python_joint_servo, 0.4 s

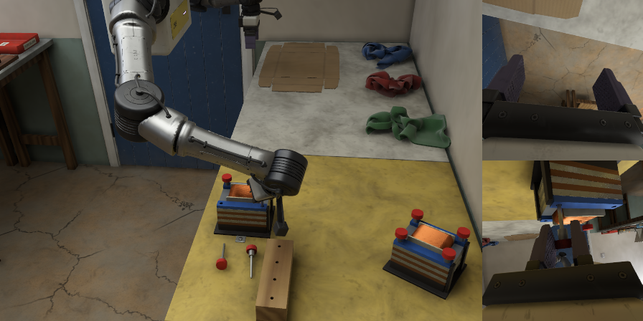R joints 34 70 -46 69 112 -100 -126, 392 -541 129, -32 60 -73, -88 -47 1, 23. L joints -19 62 7 144 63 -103 44, 262 364 179, 0 0 -100, 0 -100 0, 94. Torso joints 405. Base. Camera 488 -1437 793, -13 83 -54, 99 13 -4
right.servo_j([0.591, 1.219, -0.810, 1.198, 1.960, -1.746, -2.206])
right.gripper.move(0.023)
left.servo_j([-0.331, 1.082, 0.128, 2.509, 1.106, -1.804, 0.770])
left.gripper.move(0.094)
torso.move(0.405)
base.move(0.000, 0.000, 0.000)

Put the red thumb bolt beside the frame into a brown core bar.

right.servo_j([0.583, 1.202, -0.813, 1.175, 1.948, -1.737, -2.223])
right.gripper.move(0.000)
